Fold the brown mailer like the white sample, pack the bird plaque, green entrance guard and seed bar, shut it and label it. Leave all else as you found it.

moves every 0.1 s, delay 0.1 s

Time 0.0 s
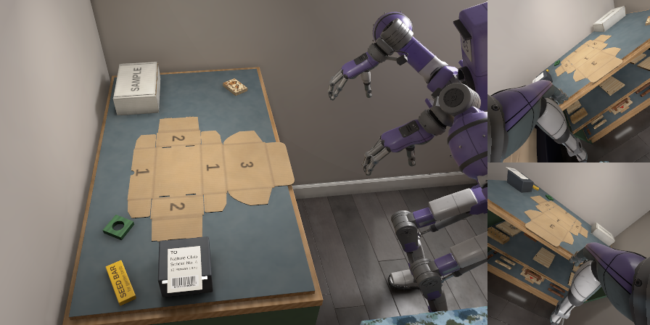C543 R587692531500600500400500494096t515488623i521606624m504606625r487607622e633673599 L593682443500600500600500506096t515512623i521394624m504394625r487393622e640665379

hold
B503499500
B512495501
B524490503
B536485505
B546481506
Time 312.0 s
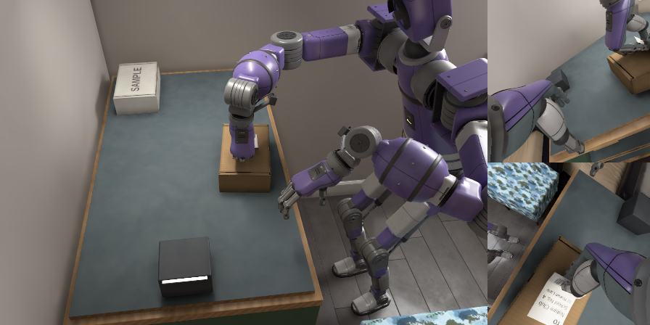C543 R505703479502579561498561421000t515537624i521548625m504549623r488547622e534654534 L538695421496600498598504521082t515502625i521405625m504405625r487404622e626658384

hold
R498500503492500500500t501511497i500497499m501496498
R497500505483500500500t500504499i500499500m500499499e493506538
R498501508480500500500t500499500i500501500m500501500r500501500e493508544
R500501508480500500500t500498500r500502500
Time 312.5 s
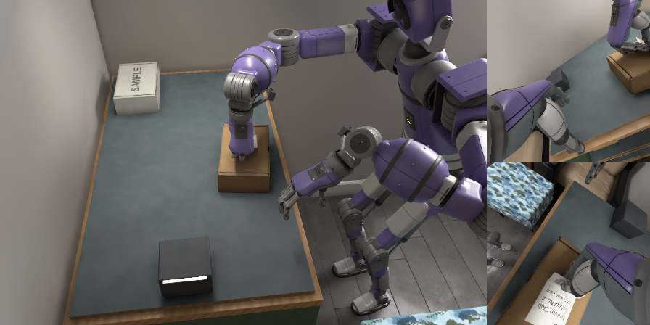C543 R504703479501588548498548412000t515537624i521548625m504550623r488547622e532656541 L538695421496600499598504522082t515502625i521405625m504405625r487404622e626658384

R500501507480500500500t500498500i500503501m500502500r500503500
R500502507479500500500t500499499i500505501m500503500r500503500
R500503508479500500500t501496499i500513502m500507500r500507500
R500503508480500500500t501489499i500520499m500513501r500518501
R499503508480500500500t500485500i500527498m500516502r500520501
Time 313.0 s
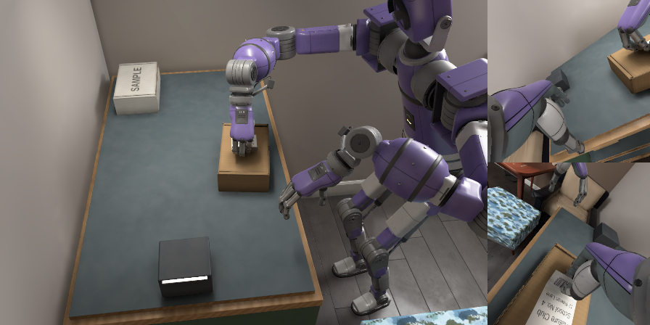C543 R504704481500599512498512401008t515531624i520553626m504555623r488554622e532664563 L538695421496600499598504521082t515502625i521405625m504405625r487404622e626658384

R500501508480500500500t500484501i500529496m500517502r500519500
R500500508480500500500t500484501i500528497m500517501r500517499
R500501507481500500500t500484500i500515501m500523499r500513500
R500501503487500500500t500491500i501503503m500522498r500512500
R500502500492500500500t500491500m500520498
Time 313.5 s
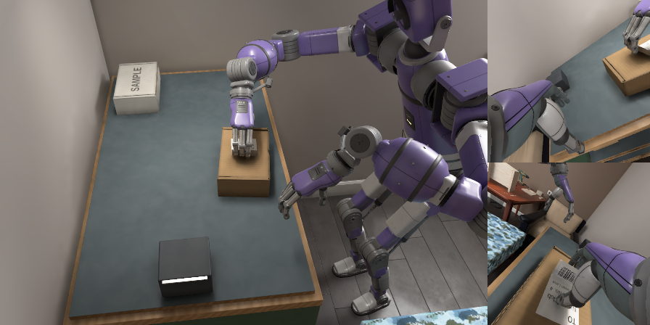C543 R504704484500597477498477403057t515514624i520592623m504581626r488583622e539675580 L538695421496600499598504521082t515502625i521405625m504405625r487404622e626658384

R500503497495500500500t500488500m500515498
R500504498496500500500t500490499i500497501m500501500
R500504498496500500500t500491499m500492501
R500504498496500500500t500495499m500496501
R500504498496500500500t500499500i500501500m500494501
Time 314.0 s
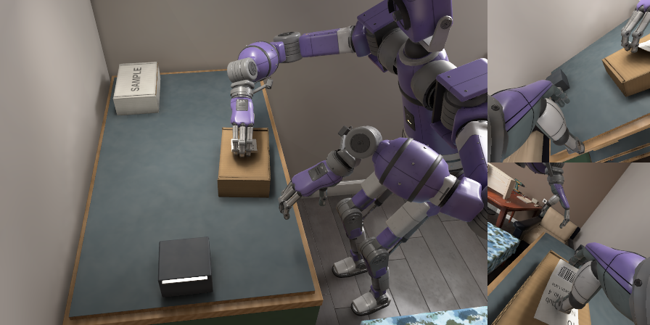C543 R504703483499595469498469405069t515505624i521587626m504593625r488588622e541678582 L538695421496600498598504522082t515502625i521405625m504405625r487404622e626658384

R500503498496500500500t500505501i500499500m500499501r500497500e502503502
R500503497496500500500t501513501i499495500m500497501e502502502
R500503497496500499500t501519500i499491500m500497500r500501500
R500501497496500499500t500511500i500494500m500496500
R500499497496499500500t500501500i500500499m500496500
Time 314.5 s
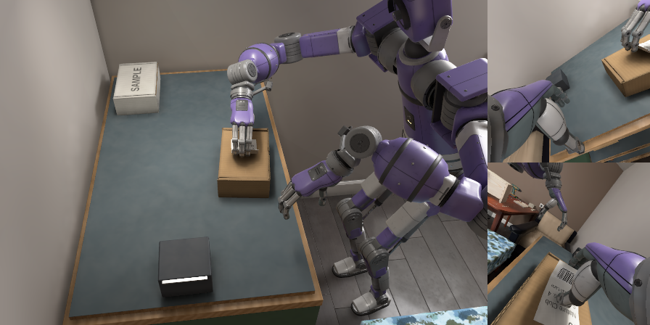C543 R504703482499593462497462407051t516519624i521581626m504588625r488587622e542679583 L538695421496600498598504522082t515502625i521405625m504405625r487404622e626658384

Rt499490500i500503500m500496500r500496500
R500500500499500500500t499486500i500508500m500501500r500500499
R500500500
Rt500492500r500502500
Rt500493500
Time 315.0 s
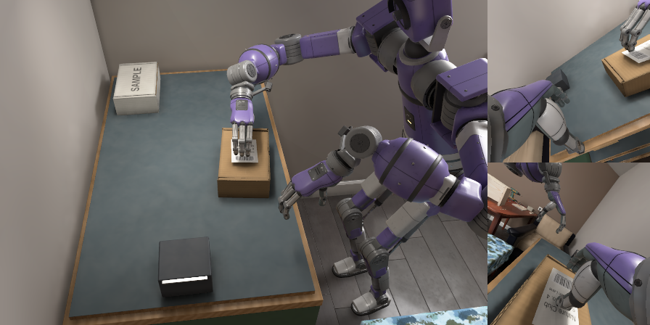C543 R504702481499591459498459409062t515510624i521587626m504587626r488588621e542680583 L538695421496600498598504522082t515502625i521405625m504405625r487404622e626658384

R500499500t500504500i500495500m500495500r500494500 L497501501501503501500t500496500i500506500m500505500r500505500
R500496500t500511500i500489500m500489500r500488500 L492502503502509505500t500491500i500512500m500510500r500511500
R500490501499500500500t500511500i500489500m500488500r500488500 L485504506504517509500t500490500i500513500m500512500r500512500
R500484503498501500500t500508500i500489500m500493500r500490500 L478507509507526513500t500490500i500513500m500512500r500512500
R499485506497502500500t501508498i500495499m500497499 L474509510508530516500t500490500i500513501m500512500r500512500
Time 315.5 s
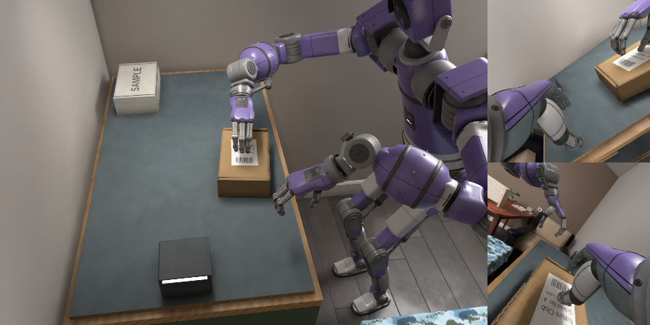C543 R504699481499591459497459409042t515519625i521577626m504576626r488576622e542679583 L533697423488599505599512503061t515493625i521418625m504416625r487415622e628659384

R498491510494504501500t500499500i500498500m500498500r500499500 L475508509508528516500t500491500i500512500m500512500r500512500
R498496513492506501500t500503499i500496499m500498499r500499500 L476507508507526514500t500491500i500505500m500507500r500510500
R498500514491507501500t501517496i500488498m500494499 L477506507507524513500t500490500i500504500m500505500r500505500
R498504513491507501500t500501500i500499500m500499500 L477506506506523514500t500498499i500504499r500503500e480528508
R498507513491506501500t501510498i500495499m500496499 L477507507506524514500t501485496i499511497m500507498e474540514
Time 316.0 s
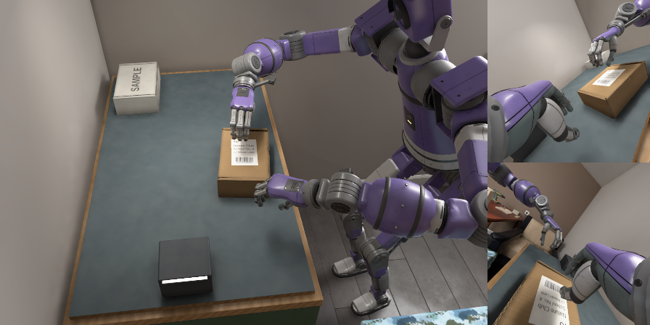C543 R503695487493585448490447416021t516532622i521565624m504571624r488572622e546681591 L519700428471591529583539460033t515478625i521431626m504430626r487430622e625665385

R498508512492505501500t499490502i500506501m500501501 L476509508507526514500t500496500i499500500m500502500e464543521
R498509509495504500500 L474510509507527514500t501489498i500504499m500502499
R499510506497503500500 L474513511507526514500t500504502i500495502m500498501
R499506503 L479521516505521512500
L486529521503515509500t499505501i500496501
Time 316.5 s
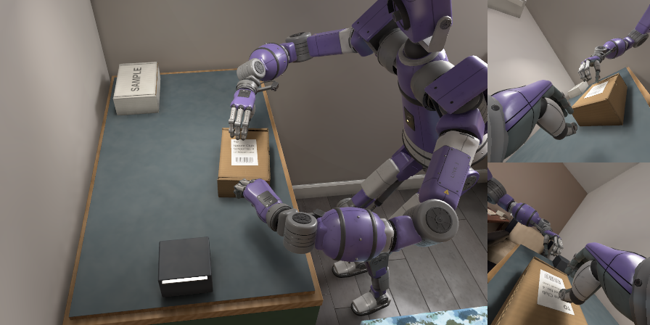C543 R502700491487579440484439423033t515523624i521571625m504571625r488572622e553686597 L506705435469577555544563436022t516471624i521435625m504433625r487431622e604684397

L494528522501508505500
L498523521
L500514516
R500501500 L501507511
R500504500
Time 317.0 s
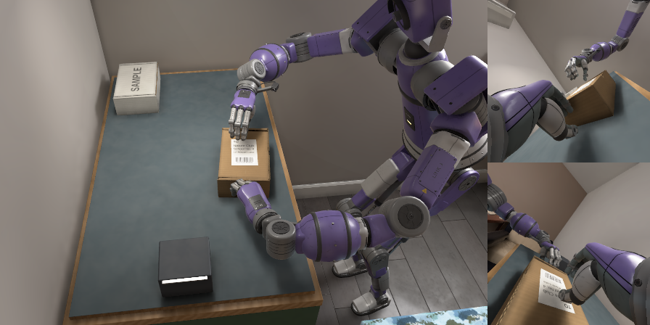C543 R502700491487579440484439423034t515522624i521571625m504571625r488572622e554686597 L504717446470574560533567433027t515474624i521432625m504432625r487432622e594692408

R500506500 L500500501
R500508500 L500500500
R500508500
L500500500
hold
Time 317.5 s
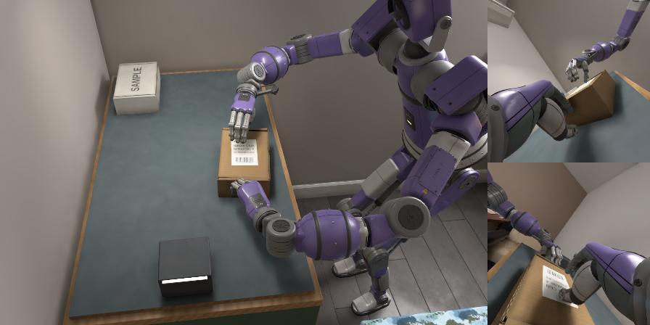C543 R502703492487579440484438423032t515524624i521571625m504571625r488572622e554688597 L504717446470575560533567433027t515474624i521432625m504432625r487432622e595692408

hold
R500503499t500497501
Rt500496501
R501504496
R501504489t500495501
R501504484t500494501
R500504482
R500504483t501493501
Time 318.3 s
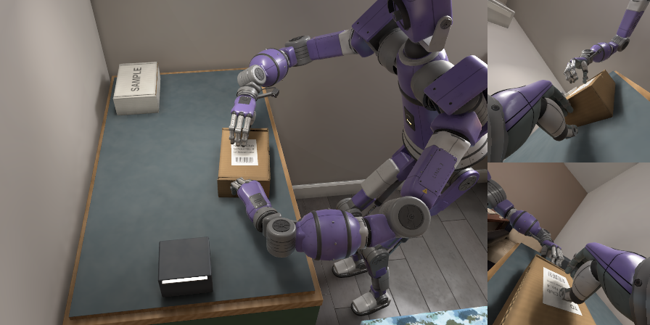C543 R502703487487579440484438423031t515525624i521571625m504571625r488572622e553688595 L504717446470575560533567433027t515474624i521432625m504432625r487432622e595692408

R501505483t501492501
R501505483
R501504482t500491502
R501505481
R501505482t500491502
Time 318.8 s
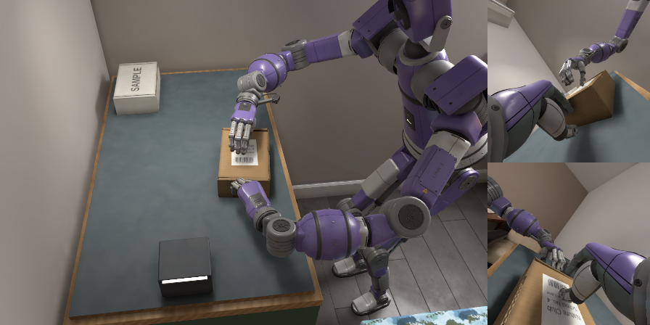C543 R502702479487579440484438423032t515524624i521571625m504571625r488572622e549689589 L504717446470575560533567433027t515474624i521432625m504432625r487432622e595692408

R501506482t500491501
R501506482
R501506482
R501506481t500491501
R500506485
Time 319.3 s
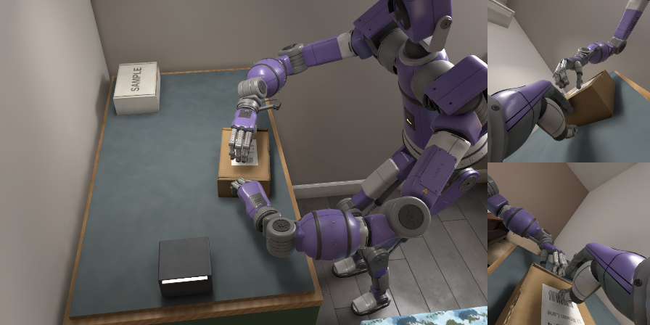C543 R502702470487579440484439423034t515523625i521571625m504571625r488572622e546689582 L504717446470575560533567433027t515474624i521432625m504432625r487432622e595692408

R500505492t501491500
hold
Rt500491500
R501505498
Rt500492501
hold
R501500499t501484501i500507501m500507500r500507500 L500498496t500505500i500495500m500495500r500495500
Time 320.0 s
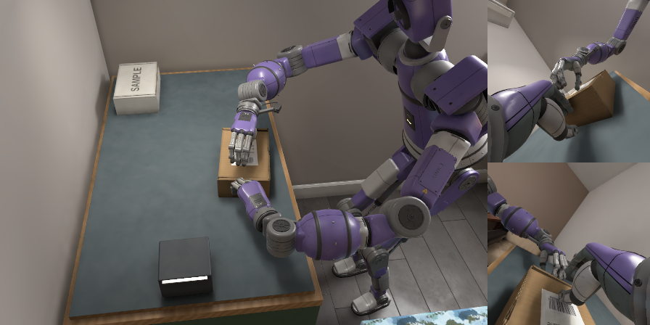C543 R502702467487579440484438423035t515521624i521571625m504571625r488572622e545690579 L504717446470575560533567433027t515474624i521432625m504432625r487432622e595692408

R501491499t501477500i500513500m500513500r500513500 L500493489500499499500t500511500i500489500m500489500r500489500
R500481505501502499500t501476499 L504487482499494497500t500515500i500485500m500485500r500486500
R500473514502505498500t500482498 L512482477496487493500t500512500r500489500e530487472
R501475526505510496500t499501500 L521481477494480489500e546479463
R503487537508515493500t499510501 L527482482493474486500
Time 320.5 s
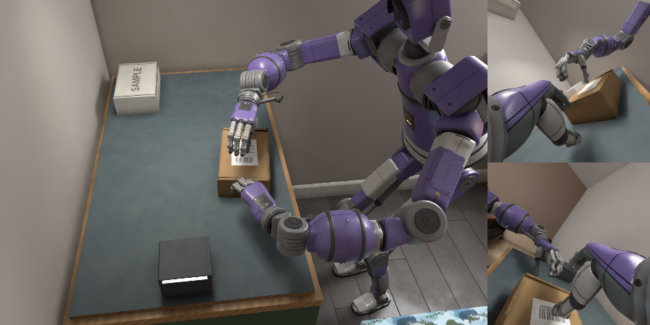C543 R502694471486581443478441422072t516497623i521584625m504584626r488585622e544685582 L507711438469579552547561436057t515489624i521417626m504417626r487416622e601689401

R502496542509518492500t500511501 L528485488493472485500
R501500541508517492500t500507500 L525486492494474487500e538455475
R501501538508516493500 L523487492495476488500
R501502536508515493500 L522488492495477488500
R501503538509516492500 L523488491494476487500
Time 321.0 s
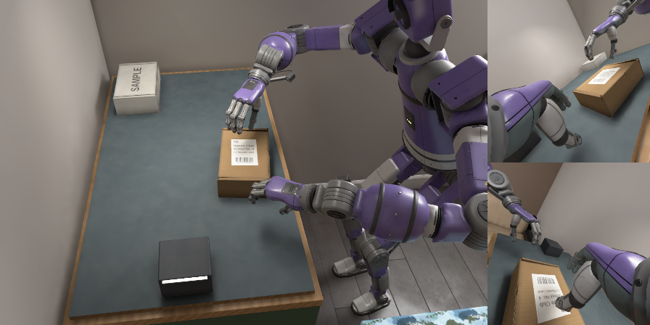C543 R503692493482590461448458426060t515509624i521584625m504584626r488585622e549678597 L521704430471592526584538462060t515491624i521416625m504416625r487415622e624669386

R501502540509517492500 L523487490494474486500
R502503544510519492500 L523487488493471485500
R501503550511521491500 L525486486492469484500
R501503552512522490500 L522487488493473486500
R501503551512521490500 L516490491495481490500
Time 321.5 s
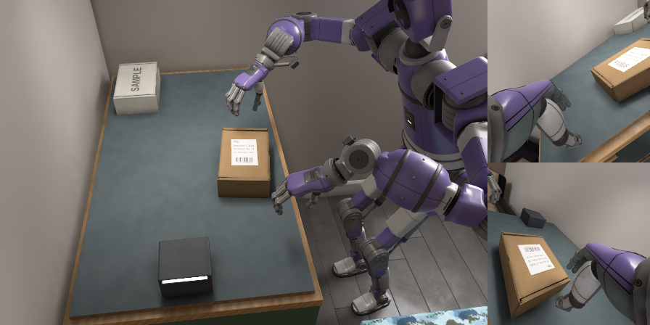C543 R504694519487598483419480445060t515509624i521584625m504584626r488585622e556671608 L535697423489599503599511507060t515491624i521416625m504416625r487415622e629660384

R500502543510518492500 L509494495497488494500
R500502530507513494500e504489506 L504498498499495497500
R500502518505508496500
hold
hold
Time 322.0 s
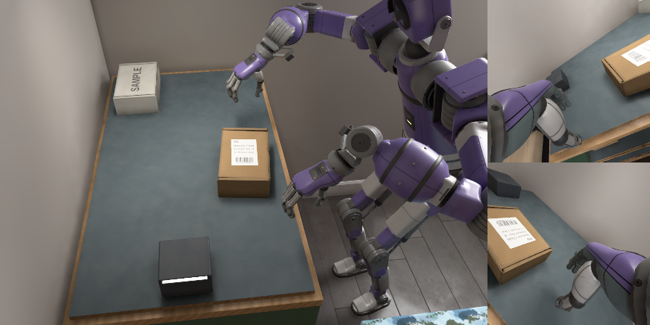C543 R505695536497600499406496466060t515509624i521584625m504584626r488585622e560665613 L539695421496600499598504522060t515491624i521416625m504416625r487415622e626659384

hold
R500500500
hold
L500501501
hold
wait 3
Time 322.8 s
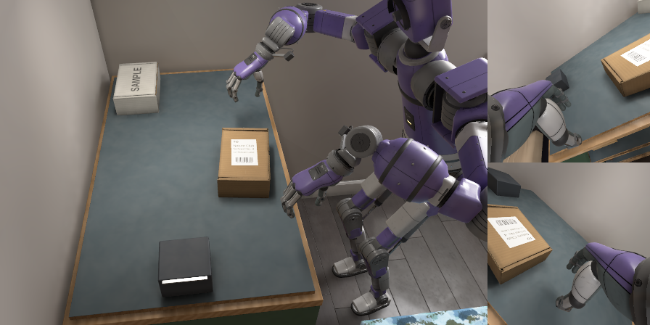C543 R505695536497600499406496465060t515509624i521584625m504584626r488585622e560665613 L538695421497600499598504522060t515491624i521416625m504416625r487415622e626660384

hold
hold
hold
hold
hold
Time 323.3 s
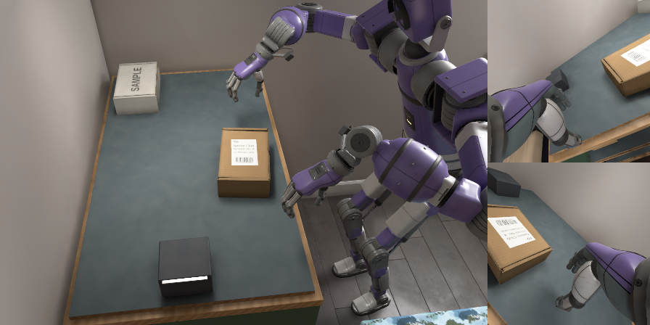C543 R505695536497600499406496465060t515509624i521584625m504584626r488585622e560665613 L538695421497600499598504522060t515491624i521416625m504416625r487415622e626660384

done
